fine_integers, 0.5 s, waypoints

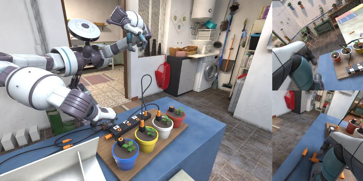R 736 -386 21, -25 9 -96, 37 93 -1, 15, tips 24 33 133, 26 83 136, 9 54 93. L 718 -58 359, 18 0 -98, -98 0 -18, 16, tips 24 -32 133, 26 -84 136, 9 -54 93. Base. Camera 1166 -744 455, -51 76 -39, 83 56 0
73578,-38558,2097,-5377,-28225,-618,1498,2433,3322,13343,2553,8286,13557,873,5434,9301,71766,-5806,35928,-21236,21270,-1938,1632,2438,-3248,13335,2582,-8413,13563,865,-5427,9261,0,0,0

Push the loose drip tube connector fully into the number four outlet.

73304,-38416,1101,-5381,-28236,-626,618,2436,3757,13196,2642,7735,13382,809,5434,9150,71764,-5798,35931,-21237,21269,-1938,1642,2449,-3222,13356,2531,-8448,13482,867,-5428,9272,8,6,0
